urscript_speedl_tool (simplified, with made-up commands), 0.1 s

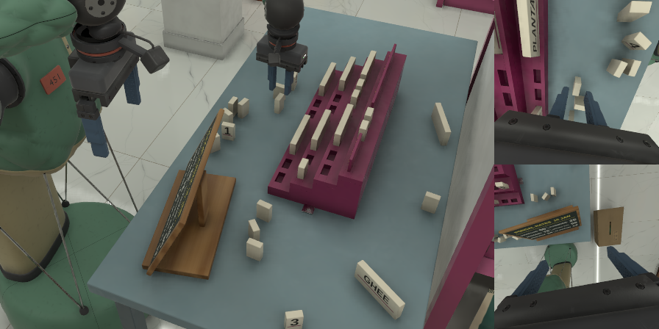R -188 516 609, 0 100 0, -24 0 -97, 110. L 83 802 1078, 1 100 0, -88 1 47, 30. Base. Camera 877, 0 70 71, 100 0 0

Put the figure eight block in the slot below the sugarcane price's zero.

right: speedl(in_tool([0.000, 0.000, 0.000, 0.00, 0.00, 0.00]), a=5)
right: rq_move(0)
left: speedl(in_tool([-0.003, 0.001, 0.062, -0.01, -0.01, -0.17]), a=5)
left: rq_move(186)
set_base([0.000, 0.000, 0.00])
